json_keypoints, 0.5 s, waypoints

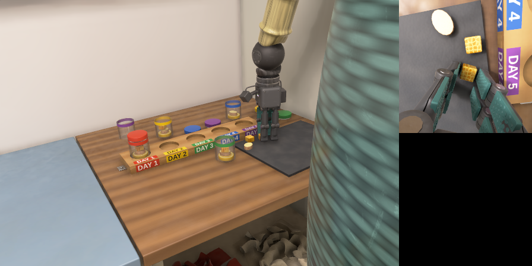R 654 -381 28, 1 0 -100, 84 -54 1, 28. Base. Camera 16 326 447, 74 -54 -40, -61 -79 -8
{"arm": {"points": [652.8, -381.2, 147.9, 633.7, -368.0, 27.8, 674.2, -394.1, 28.1]}, "base": [0.0, 0.0, 0.000]}

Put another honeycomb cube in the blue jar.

{"arm": {"points": [653.1, -381.1, 151.7, 637.7, -370.3, 31.5, 670.7, -391.6, 31.8]}, "base": [0.1, 0.0, 0.000]}
